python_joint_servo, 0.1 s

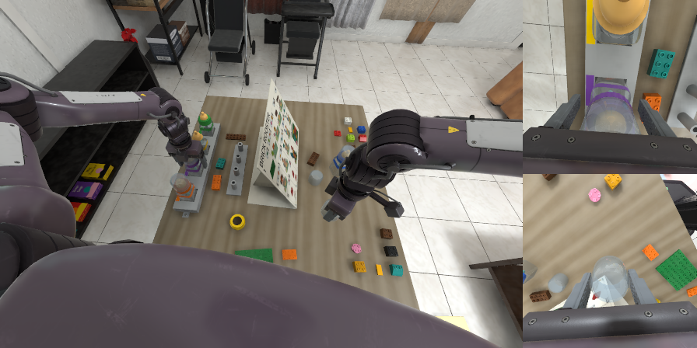R joints 108 38 -115 125 -70 3 107, 384 -109 208, 0 0 -100, -92 39 0, 53. L joints 94 57 -124 85 -59 3 -52, 497 400 80, 0 0 -100, 16 -99 0, 86. Torso joints 778. Base. Head 14 57. Camera 140 38 715, 51 12 -85, 25 -97 1
right.servo_j([1.879, 0.655, -2.004, 2.176, -1.217, 0.050, 1.876])
right.gripper.move(0.053)
left.servo_j([1.638, 0.999, -2.172, 1.484, -1.021, 0.059, -0.913])
left.gripper.move(0.086)
torso.move(0.778)
base.move(0.000, 0.000, 0.000)
head.move(0.249, 1.001)

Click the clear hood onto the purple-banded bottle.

right.servo_j([1.885, 0.665, -2.001, 2.194, -1.220, 0.048, 1.883])
right.gripper.move(0.050)
left.servo_j([1.717, 1.042, -2.154, 1.553, -1.111, 0.056, -0.901])
base.move(0.000, 0.000, -0.001)
